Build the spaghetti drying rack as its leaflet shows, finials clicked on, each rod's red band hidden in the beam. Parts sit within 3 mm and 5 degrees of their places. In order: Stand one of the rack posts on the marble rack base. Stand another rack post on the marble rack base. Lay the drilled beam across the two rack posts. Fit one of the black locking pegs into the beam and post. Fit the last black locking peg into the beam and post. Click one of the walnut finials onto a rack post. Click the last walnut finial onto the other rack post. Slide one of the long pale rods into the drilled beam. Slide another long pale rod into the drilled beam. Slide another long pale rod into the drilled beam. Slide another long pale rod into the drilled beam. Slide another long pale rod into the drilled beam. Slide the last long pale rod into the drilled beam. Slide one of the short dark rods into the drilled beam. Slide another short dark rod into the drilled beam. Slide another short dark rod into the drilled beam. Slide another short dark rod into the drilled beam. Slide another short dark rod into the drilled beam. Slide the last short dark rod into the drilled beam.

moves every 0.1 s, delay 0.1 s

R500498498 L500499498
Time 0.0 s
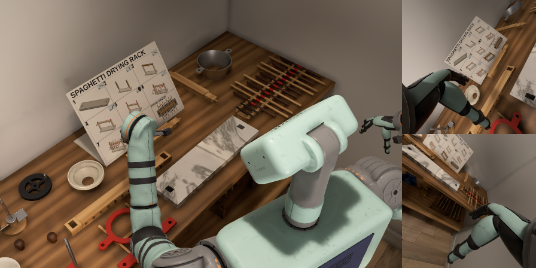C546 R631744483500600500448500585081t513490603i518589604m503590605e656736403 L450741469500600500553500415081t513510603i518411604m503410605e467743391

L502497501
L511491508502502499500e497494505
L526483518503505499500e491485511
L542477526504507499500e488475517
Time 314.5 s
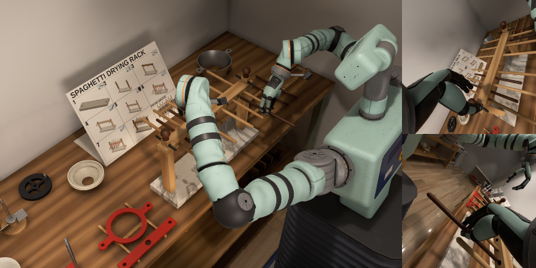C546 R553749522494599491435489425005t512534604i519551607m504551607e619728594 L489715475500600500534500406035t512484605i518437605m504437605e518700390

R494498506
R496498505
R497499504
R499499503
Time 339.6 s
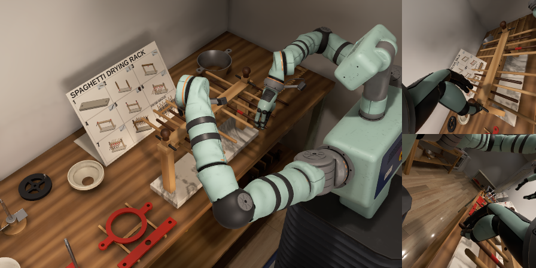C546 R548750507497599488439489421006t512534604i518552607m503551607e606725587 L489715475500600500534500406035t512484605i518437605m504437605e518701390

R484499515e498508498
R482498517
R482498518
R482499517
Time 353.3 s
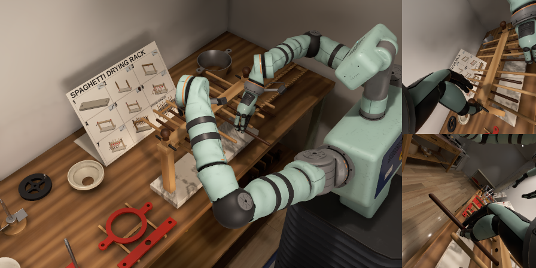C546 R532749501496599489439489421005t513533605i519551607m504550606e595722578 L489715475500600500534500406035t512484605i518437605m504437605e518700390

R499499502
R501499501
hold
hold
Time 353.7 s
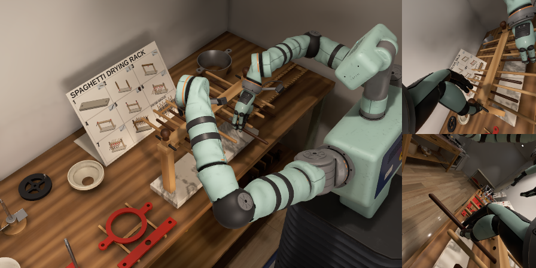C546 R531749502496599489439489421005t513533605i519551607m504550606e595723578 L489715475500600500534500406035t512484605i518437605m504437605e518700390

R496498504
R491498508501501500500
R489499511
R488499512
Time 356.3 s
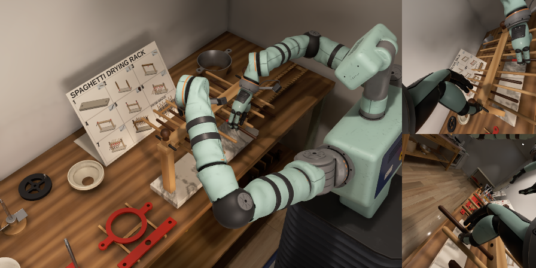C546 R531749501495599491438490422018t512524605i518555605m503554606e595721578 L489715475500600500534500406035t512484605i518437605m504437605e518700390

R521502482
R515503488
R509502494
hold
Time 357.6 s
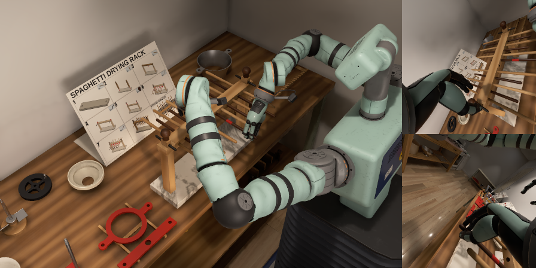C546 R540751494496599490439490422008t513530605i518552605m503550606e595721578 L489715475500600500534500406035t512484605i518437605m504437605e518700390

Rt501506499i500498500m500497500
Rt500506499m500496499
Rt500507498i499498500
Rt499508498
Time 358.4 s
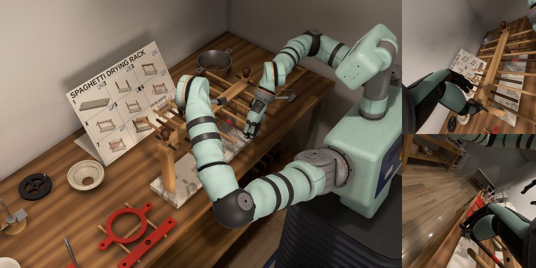C546 R540751494496599490439490422006t512533604i518552606m503551607e595721578 L489715475500600500534500406035t512484605i518437605m504437605e518700390

R502495501
R499495504499499499500
R492497509499500499500
R486498513
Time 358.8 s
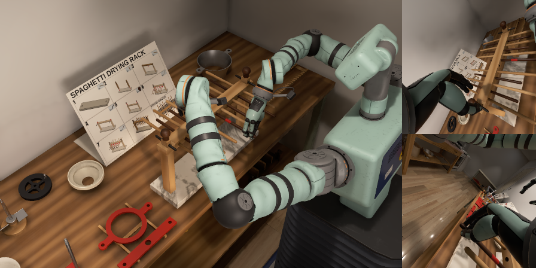C546 R538750496498599489439490421006t512533604i518552606m503551607e595721578 L489715475500600500534500406035t512484605i518437605m504437605e518700390

R483498516
R482499517
R482499517
R484498515
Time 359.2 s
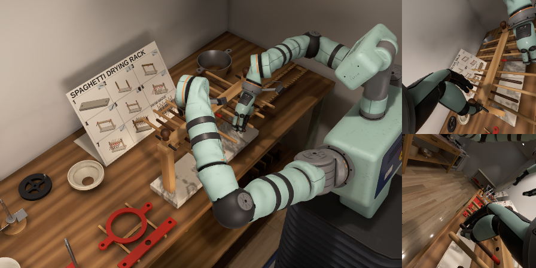C546 R529750503498599488439490421006t512533604i518552606m503551607e594723577 L489715475500600500534500406035t512484605i518437605m504437605e518700390

R488498512
R493499508
hold
hold
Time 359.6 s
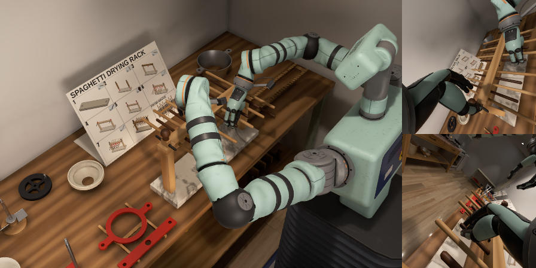C546 R525750507498599489439490421006t512533604i518552606m503551607e594724576 L489715475500600500534500406035t512484605i518437605m504437605e518700390

hold
Rt500502500i500499500m500498499
Rt501500500i500499500m500499500
Rt500499500i500501500m500501500
Rt500499500i500502500m500502500
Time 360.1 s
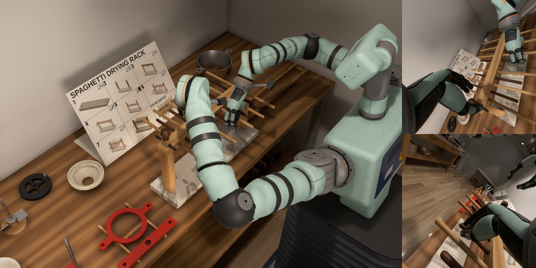C546 R525750507498599489439490421007t513532605i518553606m503551607e594724577 L489715475500600500534500406035t512484605i518437605m504437605e518700390

Rt500498500i500503500m500503500
Rt500497500i500503500m500503500
Rt500495500m500504499
Rt500495500i500500499m501501498
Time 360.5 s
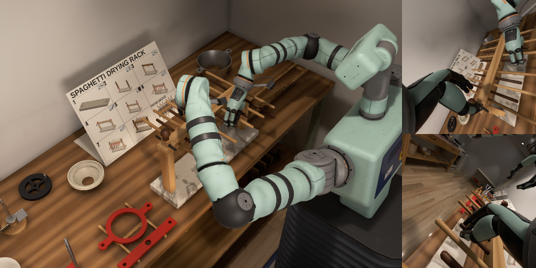C546 R525750506498599489439490421013t513529605i518556606m503555607e594724577 L489715475500600500534500406035t512484605i518437605m504437605e518700390

Ri500499499
Ri500499499
R502493500t500499500i500499500m500499500
R502484500
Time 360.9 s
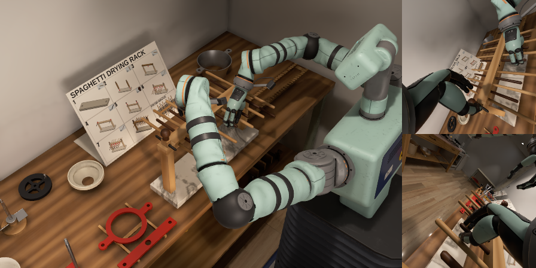C546 R525750506498599489439490421017t512525604i518555605m504555605e594723577 L489715475500600500534500406035t512484605i518437605m504437605e518700390

R504478503
R509477508
R518478517
R528477528
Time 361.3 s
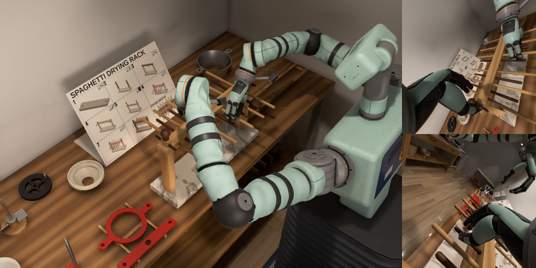C546 R528741509498599489439490421017t512525604i518554606m503554605e597718580 L489715475500600500534500406035t512484605i518437605m504437605e518700390

R536478538500500500500
R539482543500501500500
R539487545501501500500
R537493546501501500500
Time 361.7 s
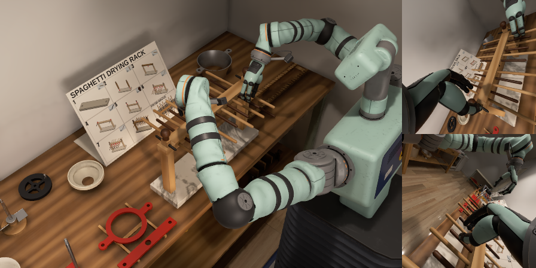C546 R542733526496599489438489422017t512525605i518554606m503554605e615715592 L489715475500600500534500406035t512484605i518437605m504437605e518700390

R533501545
R529509544
R524517544501501500500
R519524543
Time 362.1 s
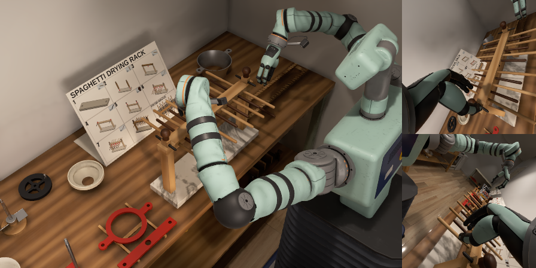C546 R555735545495599489437489423017t512525605i518554606m503554605e634720599 L489715475500600500534500406035t512484605i518437605m504437605e518700390

R513532542501501500500
R508539541
R504544538501501500500
R501548536501502500500
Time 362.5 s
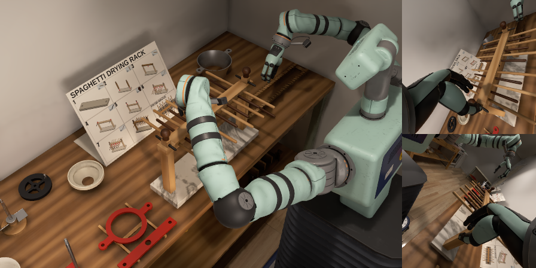C546 R559750564494599490436489424017t512525605i518554606m503554605e644730600 L489715475500600500534500406035t512484605i518437605m504437605e518700390

R498549534501502500500
R496550532
R494551530502501501500
R493551529502502501500
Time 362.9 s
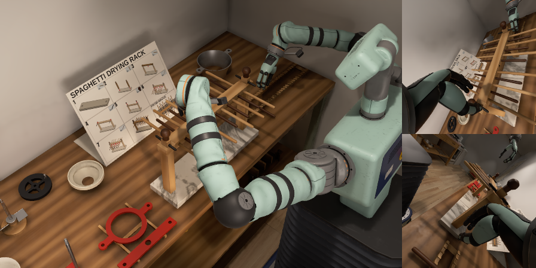C546 R557773579494599490435489425017t512525605i518554606m503554605e645742599 L489715475500600500534500406035t512484605i518437605m504437605e518700390

R493549526
R493543522
R495534516
R497523509
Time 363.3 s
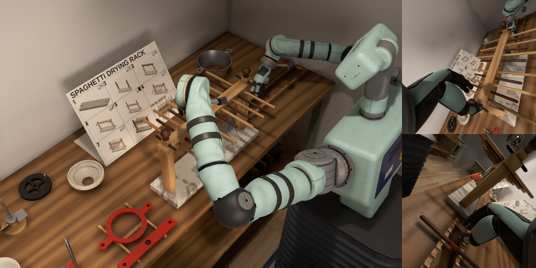C546 R554793590493599491434489426017t512525605i518554606m503554605e640752595 L489715475500600500534500406035t512484605i518437605m504437605e518700390

R498513504
R500504501501501501500
hold
R501498499
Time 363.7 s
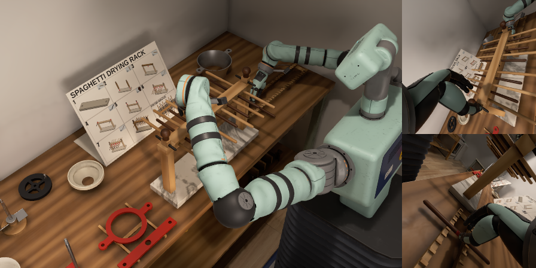C546 R553799592493599492433489426017t512525605i518554606m503554605e640754594 L489715475500600500534500406035t512484605i518437605m504437605e518700390

hold
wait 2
R500498499
hold
hold
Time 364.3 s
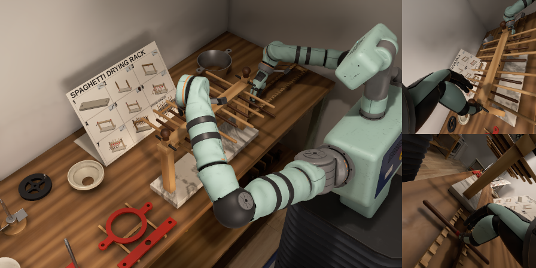C546 R553799591492599492433489426017t512525605i518554606m503554605e640754594 L489715475500600500534500406035t512484605i518437605m504437605e518700390

hold
R501506500
R501513500500500499500
R501513500
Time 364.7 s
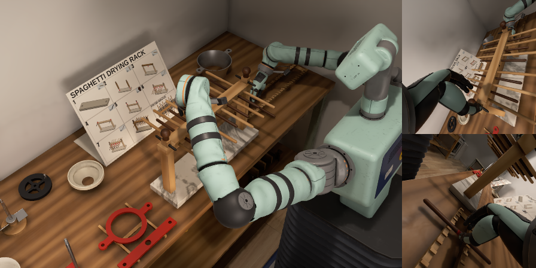C546 R553802591493599492433489426017t512525605i518554606m503554605e639755593 L489715475500600500534500406035t512484605i518437605m504437605e518700390

R501510500
R501505499
R501501499
hold
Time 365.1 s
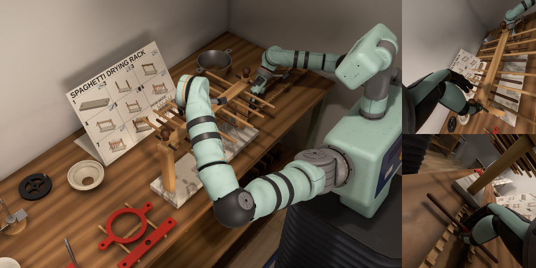C546 R553805591493599492433490426017t512525605i518554606m503554605e638757593 L489715475500600500534500406035t512484605i518437605m504437605e518700390

hold
Rt500504500i500497500m500497500
Rt500505500i501497500
Rm500497500
Rt501506499i500497500m500497500
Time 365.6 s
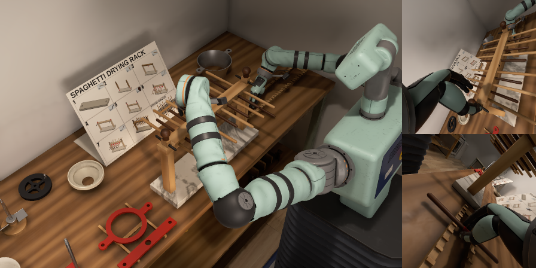C546 R553805591493599492433490426010t512529605i518552606m503551605e638757593 L489715475500600500534500406035t512484605i518437605m504437605e518700390

Rt501506499m500497500
Rt501506499i500497500m500497500
Rt501507499i500497500m500497500
Rt500508498
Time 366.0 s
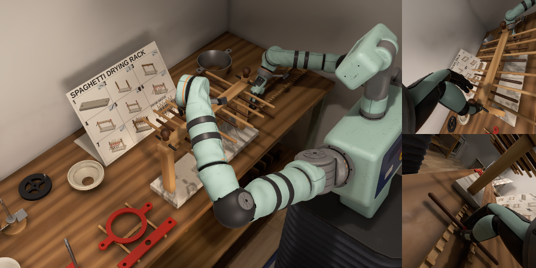C546 R553805591493599492433490426006t513532605i518551606m503550606e638757593 L489715475500600500534500406035t512484605i518437605m504437605e518700390

Rt500509497m500496499
Rt500510497i499497499
hold
Rt500510497
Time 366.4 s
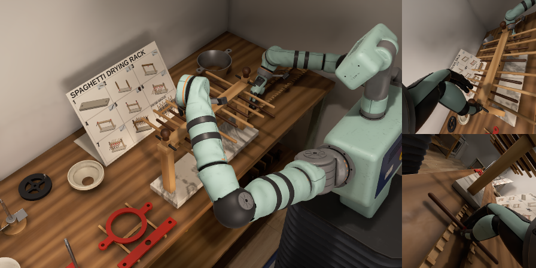C546 R553805592493599492433490426006t512533605i518551606m503551607e638757593 L489715475500600500534500406035t512484605i518437605m504437605e518700390

hold
R501494500
R501486500
R501474499
R501462499501499500500
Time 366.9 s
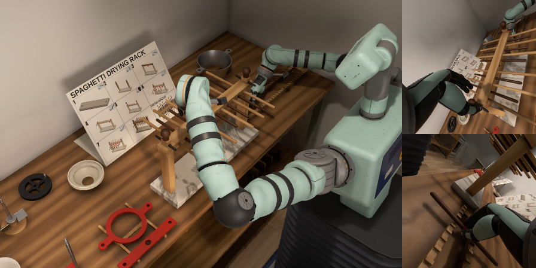C546 R553801592493599492433490426005t512533605i518552607m503551607e639754594 L489715475500600500534500406035t512484605i518437605m504437605e518700390

R502455498e502476510
R503450496e503473510
R504448494499499500500e502474508
R504447492e501474506
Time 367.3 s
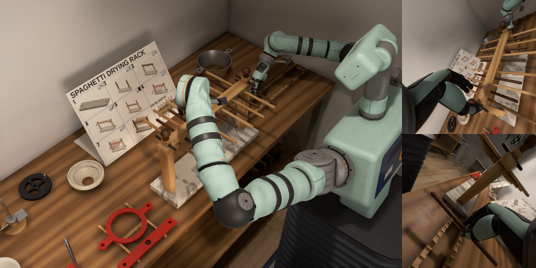C546 R554781590493600493434491426005t512533605i518552607m503551607e641743598 L489715475500600500534500406035t512484605i518437605m504437605e518701390

R504449489
R503449486
R503451483499499500500
R502454480
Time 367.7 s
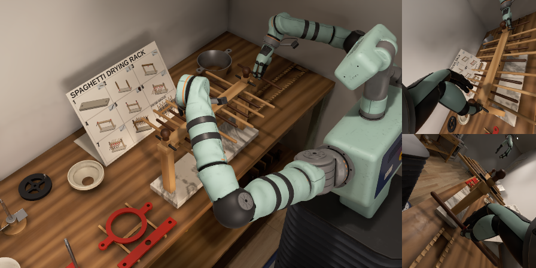C546 R555759585493600493434490425005t512533605i518552607m503551607e641732600 L489715475500600500534500406035t512484605i518437605m504437605e518700390

R500457478
R499460475
R497463471499499500500
R495466468
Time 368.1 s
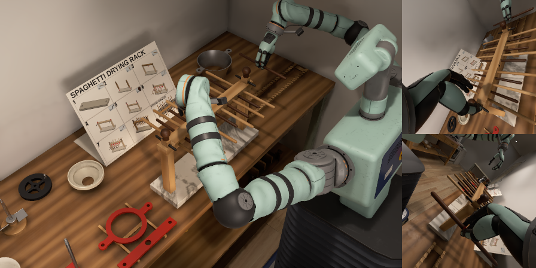C546 R554742575494600492435490425005t512533605i518552607m503551607e638723600 L489715475500600500534500406035t512484605i518437605m504437605e518701390

R494468465500499500500
R492470462
R491473459
R490476457499499500500
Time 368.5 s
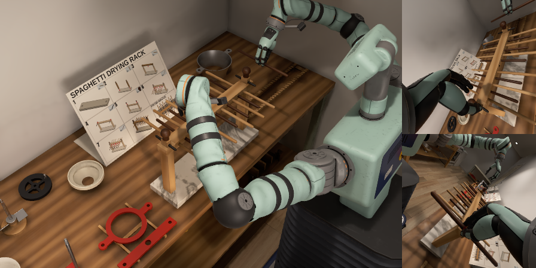C546 R551728559494600493436491424005t512533605i518552607m503551607e630715598 L489715475500600500534500406035t512484605i518437605m504437605e518701390

R489479456
R488482455
R487485454
R487489454
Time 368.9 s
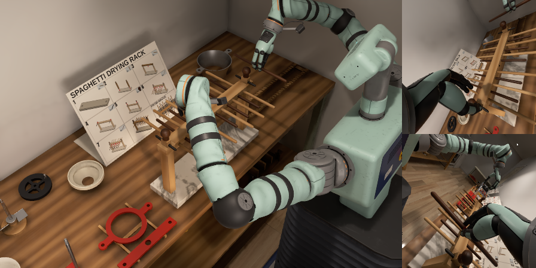C546 R546720539495600492436491423005t512533605i518552607m503551607e618708592 L489715475500600500534500406035t512484605i518437605m504437605e518701390

R488493454499499501500
R489497456
R490502459
R491506462
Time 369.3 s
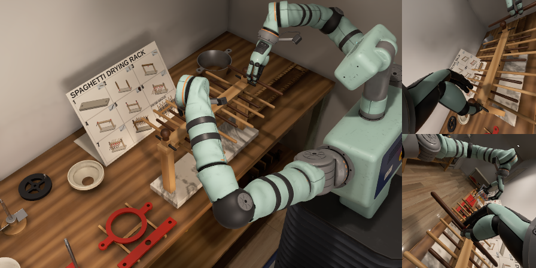C546 R540718519495600492437490423005t512533605i518552607m503551607e606704584 L489715475500600500534500406035t512484605i518437605m504437605e518701390

R492511464
R493516466500499501500
R495522468
R496528470
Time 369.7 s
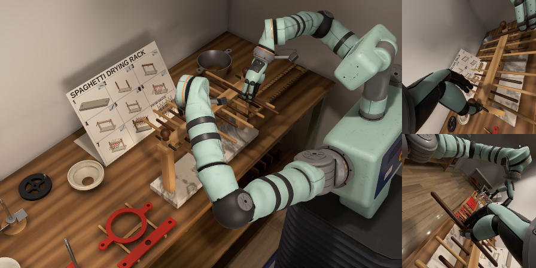C546 R536725503495600492438491422005t512533605i518552607m503551607e597705577 L489715475500600500534500406035t512484605i518437605m504437605e518701390

R497533473
R498536478499499500500
R499535483
R499530488
